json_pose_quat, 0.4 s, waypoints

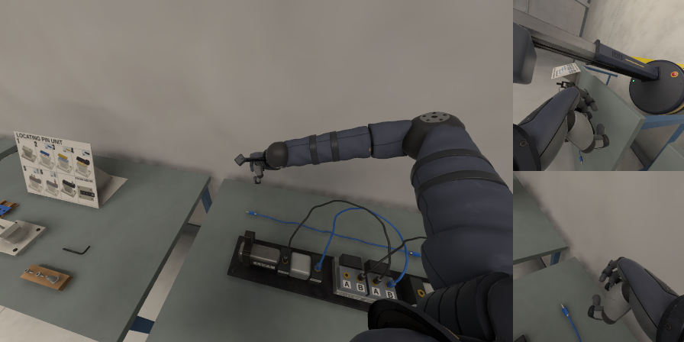R 595 -143 230, 5 14 -99, 100 -1 5, 16, tips 17 25 106, 17 69 108, 6 44 75, -10 40 66, -22 40 59. L 210 315 159, 30 -36 -88, 73 68 -2, 16, tips 17 -25 106, 17 -69 108, 6 -44 74, -10 -40 66, -21 -39 60. Base. Camera 128 -22 745, 68 -19 -71, -27 -96 0
{"right": {"position": [0.595, -0.143, 0.230], "rotation": [0.035, -0.709, -0.701, -0.068], "gripper": 0.016, "thumb": [0.017, 0.025, 0.106], "index": [0.017, 0.069, 0.108], "middle": [0.006, 0.044, 0.075], "ring": [-0.010, 0.040, 0.066], "little": [-0.022, 0.040, 0.059]}, "left": {"position": [0.210, 0.315, 0.159], "rotation": [0.217, 0.384, 0.891, -0.107], "gripper": 0.016, "thumb": [0.017, -0.025, 0.106], "index": [0.017, -0.069, 0.108], "middle": [0.006, -0.044, 0.074], "ring": [-0.010, -0.040, 0.066], "little": [-0.021, -0.039, 0.060]}, "base": [0.000, 0.000, 0.000]}

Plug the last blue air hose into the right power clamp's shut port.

{"right": {"position": [0.565, -0.141, 0.085], "rotation": [0.036, -0.846, -0.528, -0.058], "thumb": [0.017, 0.026, 0.106], "middle": [0.007, 0.043, 0.074]}, "left": {"middle": [0.006, -0.043, 0.073]}}
